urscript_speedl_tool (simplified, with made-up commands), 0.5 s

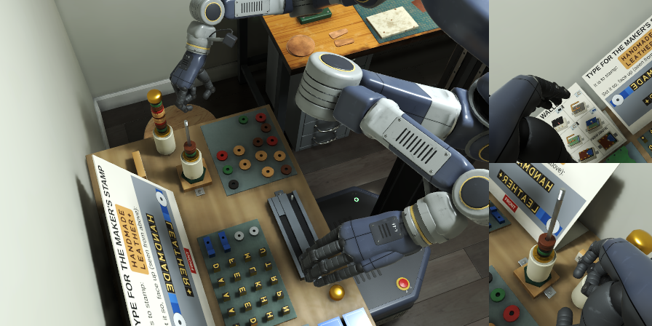R -116 1022 818, 20 95 -22, -70 -1 -71, 24, tips 17 20 107, 16 74 108, 6 44 74, -10 40 66, -21 38 59. L 152 761 302, -25 97 -5, 95 26 18, 96, tips 15 12 123, 21 -106 124, 4 -106 125, -13 -107 122, -28 -104 102. Base. Camera 2022, 0 85 53, 100 0 0

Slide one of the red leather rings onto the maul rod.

right: speedl(in_tool([0.019, -0.019, 0.201, 0.11, -0.03, -0.30]), a=5)
right: rq_move(191)
right: set_thumb([0.000, 0.000, 0.000])
right: set_index([0.000, 0.000, 0.000])
right: set_middle([0.000, 0.000, 0.000])
right: set_ring([0.000, 0.000, 0.000])
right: set_little([0.000, 0.000, 0.000])
left: speedl(in_tool([0.000, 0.000, 0.000, 0.00, 0.00, 0.00]), a=5)
left: rq_move(0)
left: set_thumb([0.000, 0.000, 0.000])
left: set_index([0.000, 0.000, 0.000])
left: set_middle([0.000, 0.000, 0.000])
left: set_ring([0.000, 0.000, 0.000])
left: set_little([0.000, 0.000, 0.000])
set_base([0.000, 0.000, 0.000])
